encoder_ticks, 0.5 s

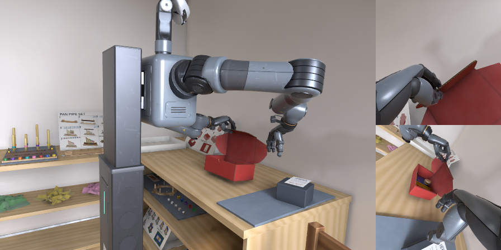R joints 60 76 -71 117 94 -40 -19, 532 -147 968, 0 1 -100, 40 92 1, 60, tips 17 8 124, 27 85 125, 6 85 125, -16 85 121. L joints 8 61 -46 120 -46 -51 101, 559 188 1006, 72 -1 -70, -70 1 -72, 1, tips 17 -44 122, 25 -61 125, 6 -60 125, -14 -43 56. Torso joints 716. Base. Camera -354 -895 1216, 50 86 -13, 87 -50 3
2725,2908,1236,3376,3120,1596,1836,60,17,8,124,27,85,125,6,85,125,-16,85,121,2134,2740,1522,3414,1523,1472,3195,1,17,-44,122,25,-61,125,6,-60,125,-14,-43,56,716,0,0,2048

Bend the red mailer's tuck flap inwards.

2725,2909,1237,3378,3119,1596,1837,61,17,8,124,27,85,125,6,86,125,-16,86,121,2220,2832,1527,3567,1917,1364,3001,5,17,-41,122,25,-63,124,6,-63,124,-14,-43,56,716,0,0,2048
